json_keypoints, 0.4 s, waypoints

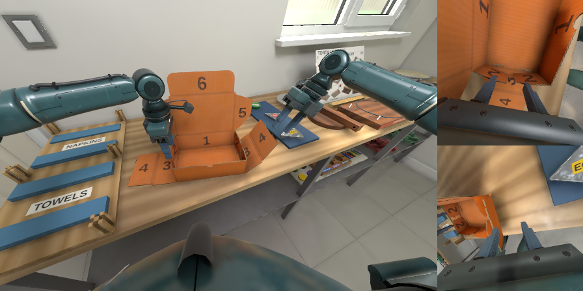R 497 -269 127, -3 46 -89, 6 -89 -46, 46. L 479 115 83, 0 -2 -100, -100 -1 0, 57. Base. Camera 109 -9 416, 74 -8 -67, -11 -99 0
{"right": {"points": [500.7, -323.2, 234.2, 495.1, -239.3, 142.5, 498.8, -297.9, 112.4]}, "left": {"points": [478.3, 117.3, 203.0, 440.4, 114.7, 82.9, 517.1, 115.7, 83.2]}, "base": [0.0, 0.0, 0.000]}

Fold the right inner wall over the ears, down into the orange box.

{"right": {"points": [501.8, -293.9, 208.8, 495.6, -209.4, 117.7, 499.4, -267.7, 87.2]}, "left": {"points": [482.7, 118.4, 185.1, 441.6, 116.0, 65.7, 520.3, 117.3, 64.5]}, "base": [-0.1, 0.0, 0.000]}
